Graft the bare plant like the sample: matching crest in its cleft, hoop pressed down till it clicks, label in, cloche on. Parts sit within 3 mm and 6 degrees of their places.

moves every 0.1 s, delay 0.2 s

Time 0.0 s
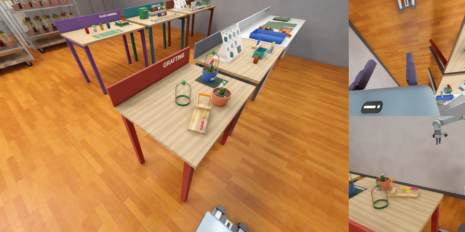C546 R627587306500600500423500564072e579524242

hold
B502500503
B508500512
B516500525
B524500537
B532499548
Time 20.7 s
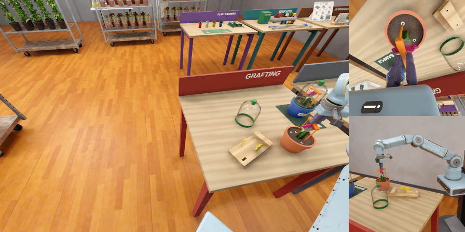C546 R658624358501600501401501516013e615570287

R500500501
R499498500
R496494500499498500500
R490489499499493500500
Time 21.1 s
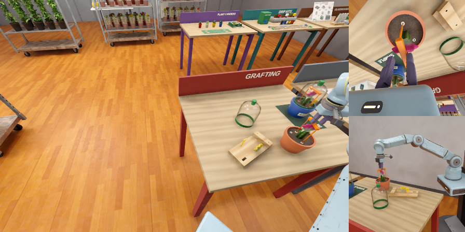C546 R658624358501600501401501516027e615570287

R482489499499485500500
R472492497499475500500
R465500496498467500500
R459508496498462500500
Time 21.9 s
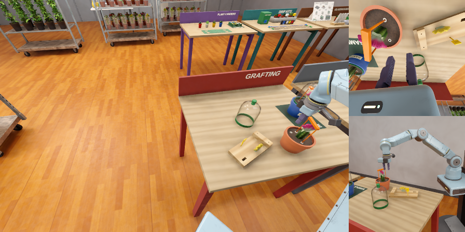C546 R636623356502600498413501450027e608556281

R458519495499459499500
R455519496499459498500
R456519497499459498500
R456519496500459498500
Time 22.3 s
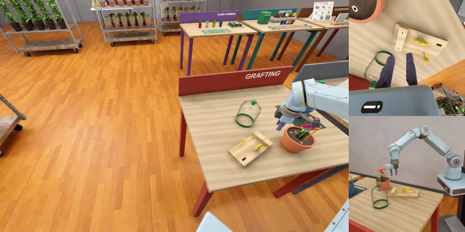C546 R617631353505600498460500408027e605552278

R458518496500461499500
R461516497500464499500
R470514498500471499500
R479510498500480499500
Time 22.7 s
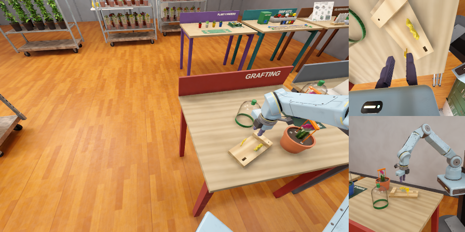C546 R597639352509600502522500402027e602550279

R488505499500489500500
hold
hold
hold
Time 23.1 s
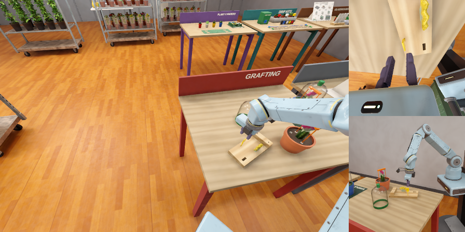C546 R587644351509599505553500415027e601551281

R501506500
R502512500e506508504
R503518501
R503520502
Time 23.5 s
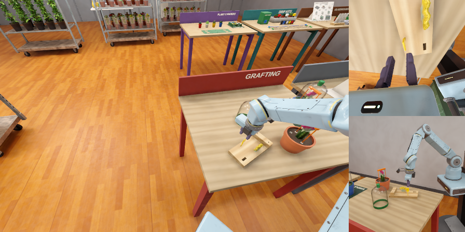C546 R587645351509600505553500415027e601551281

R501516502
R500510502500500501483
R499505502
R499501503
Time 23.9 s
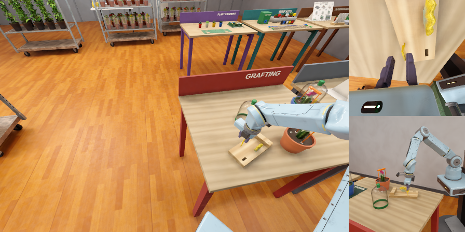C546 R588652351509600505553500415027e603555284

hold
hold
R500500500500500500490
hold
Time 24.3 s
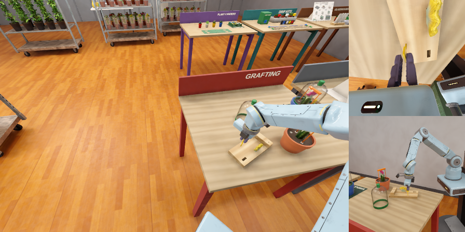C546 R588653352508600505553500415010e604557285

hold
hold
hold
R500496499
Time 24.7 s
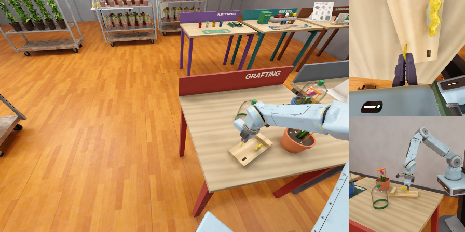C546 R588653352508600505553500415003e603557285

R500490499
R500480500
R500474500
R500475500
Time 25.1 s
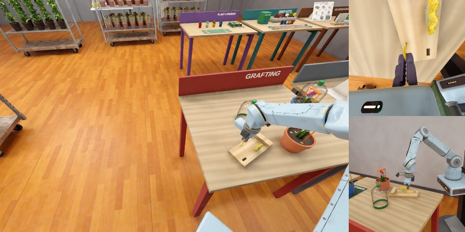C546 R588650352508600505553500415003e603555284

R500481500
R500490501
R500497500
R500500500
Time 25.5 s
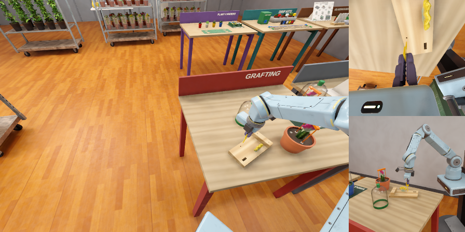C546 R588641352508600505553500415003e601551280

hold
R501499500
R507496501500502500500
R516492503500505500500
R529486506500509500500
R539480508500512500500
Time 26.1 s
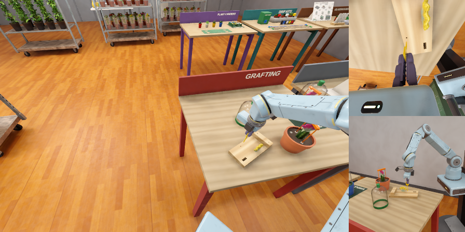C546 R589640352508600505552500414003e601550280

R547474509500515500500
R552472510500516500500
R553472510500516500500
R553472510500517499500
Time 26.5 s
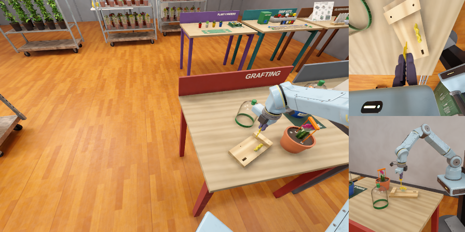C546 R605631356508600503535500407003e604551278

R552472510500517499500
R549474510499515500500
R546477509500514500500
R540481507502513499500
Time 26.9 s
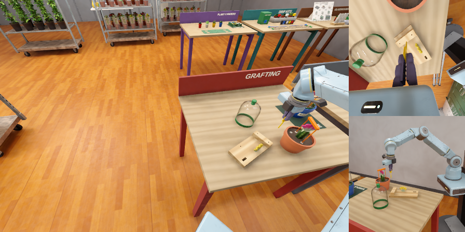C546 R628619360509600501511500401003e607555281

R535488506502511498500
R530502505502509498500
R522520504501507499500
R512534503499504500500
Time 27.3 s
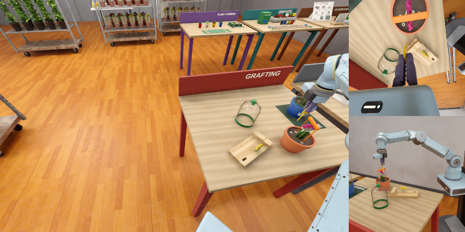C546 R647610363509600501491502400003e609565288

R505541503497501501500
R502540502498500502500e511517503
R501530501499500501500e510511499
R500519500e506505498
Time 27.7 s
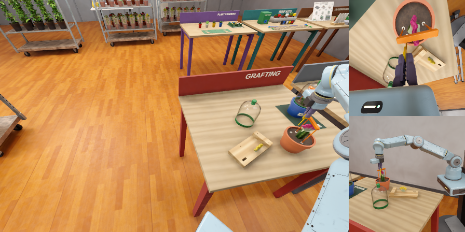C546 R653623365509600499484500401003e613574292

R499510500e502501499
R500505499
R500501500
hold
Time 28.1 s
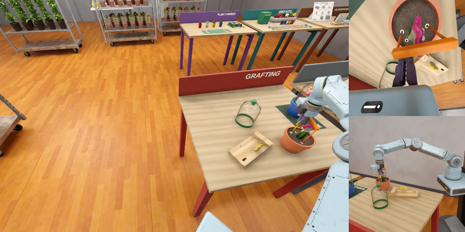C546 R653633365508600498484499401003e616577292

hold
R500501500
R500503500
R500505500
R499506500
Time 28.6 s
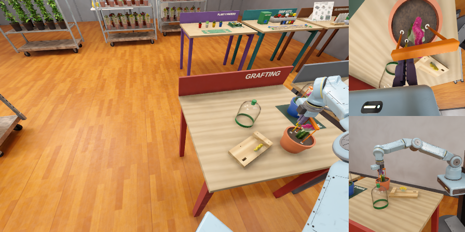C546 R653633365508600498484499401003e616577292

R499505500
R500505500
hold
hold
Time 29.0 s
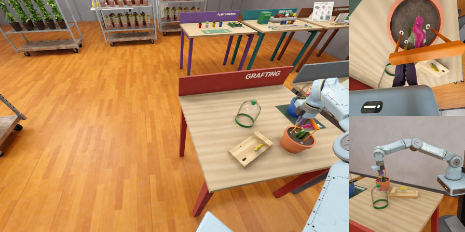C546 R653636365508600498484499401003e616578292

hold
R500506500
R500512500
R500513500
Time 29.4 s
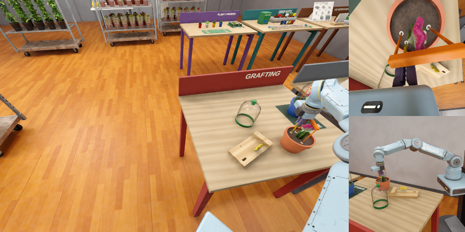C546 R653636365508600498484499401003e616578292

R500509500500500500512
R500506500
hold
hold
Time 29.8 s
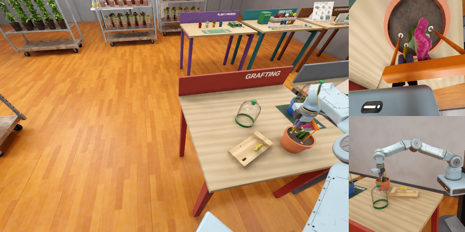C546 R653641365508600498484499401007e617579292

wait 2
R500498500
R500495500
R500488499
R500479499
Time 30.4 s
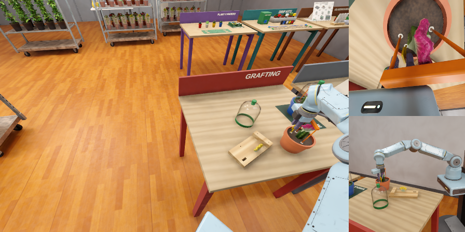C546 R653642365508600498484499401018e617580292

R497468501500500499500
R493462505500498498524
R485467511500496494500
R476477517499494490500
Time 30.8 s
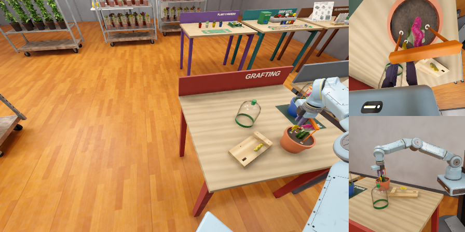C546 R653633365509600498484499401018e615576292

R466488524498492487500
R459496530499490485500
R456501532500489483500e467494517
R456501532500489482500e466498517
